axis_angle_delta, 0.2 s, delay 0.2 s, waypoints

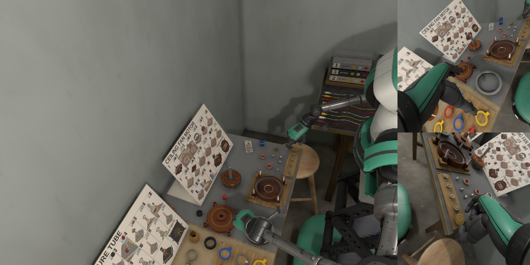R 333 -272 29, -1 0 -100, 71 70 -1, 22, tips 16 21 106, 17 72 107, 6 44 74, -10 40 65, -21 39 59. L 396 317 192, -11 -14 -98, -82 58 1, 96, tips 15 12 123, 21 -106 124, 4 -106 125, -13 -107 122, -28 -104 102. Base. Camera 238 836 1235, 37 -62 -70, -91 -39 -13

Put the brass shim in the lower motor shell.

right position: 0.0 0.2 -1.8; rotation: 0.07 -0.22 -0.97 0.5; gripper: 1.9; thumb: 0.0 0.2 -0.1; index: 0.0 -0.1 0.0; middle: 0.0 0.0 -0.1; ring: 0.0 0.0 0.0; little: 0.0 0.1 0.0
left position: 0.1 0.0 -0.1; rotation: 0.28 -0.88 0.38 0.3
base: 0.0 0.0 0.0
